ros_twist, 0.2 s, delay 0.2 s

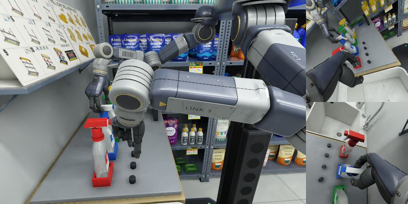R 568 -12 284, -11 -25 -96, 42 86 -28, 40, tips 15 20 124, 24 72 125, 6 79 125, -10 41 65, -22 40 57. L 416 294 282, 0 0 -100, -24 97 0, 38, tips 15 -20 124, 23 -73 125, 6 -73 125, -10 -41 66, -21 -39 60. Base. Camera 384 679 563, -5 -93 -36, -100 5 -1

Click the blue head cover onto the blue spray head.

right_twist: {linear: {x: -0.076, y: -0.016, z: 0.111}, angular: {x: 0.03, y: 0.02, z: -0.39}}
right_gripper: {position: 0.041}
right_thumb: {thumb_x: 0.000, thumb_y: 0.000, thumb_z: 0.000}
right_index: {index_x: 0.000, index_y: -0.009, index_z: 0.000}
right_middle: {middle_x: 0.000, middle_y: 0.000, middle_z: 0.000}
right_ring: {ring_x: 0.000, ring_y: 0.000, ring_z: 0.000}
right_little: {little_x: 0.000, little_y: 0.000, little_z: 0.000}
left_twist: {linear: {x: 0.000, y: 0.000, z: 0.000}, angular: {x: 0.00, y: 0.00, z: 0.00}}
left_gripper: {position: 0.038}
left_thumb: {thumb_x: 0.000, thumb_y: 0.000, thumb_z: 0.000}
left_index: {index_x: 0.000, index_y: 0.000, index_z: 0.000}
left_middle: {middle_x: 0.000, middle_y: 0.000, middle_z: 0.000}
left_ring: {ring_x: 0.000, ring_y: 0.000, ring_z: 0.000}
left_little: {little_x: 0.000, little_y: 0.000, little_z: 0.000}
cmd_vel: {linear: {x: 0.000, y: 0.000}, angular: {z: 0.00}}
